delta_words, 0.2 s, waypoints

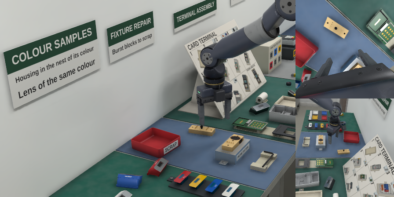R 178 700 1525, -1 100 1, 93 0 36, 85. Base. Camera 792, -3 37 93, 100 7 0

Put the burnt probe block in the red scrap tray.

R right 22 up 1 near 46 ccw 18 open 20 B500500500
